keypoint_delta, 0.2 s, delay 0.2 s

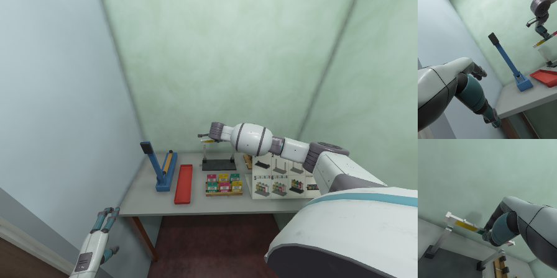R 63 518 800, 13 93 34, 10 -35 93, 0, tips 21 45 153, 25 65 155, 9 56 78. L -368 594 263, -13 64 76, 11 77 -63, 119, tips 21 14 152, 30 -130 154, 6 -130 154. Base. Head -35 33. Camera 742, 0 54 84, 100 0 0

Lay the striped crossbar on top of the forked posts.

R506510498503500500503500500t502516495i503483493m500500500 L500500500t500500500i500500500m500500500 B500500500
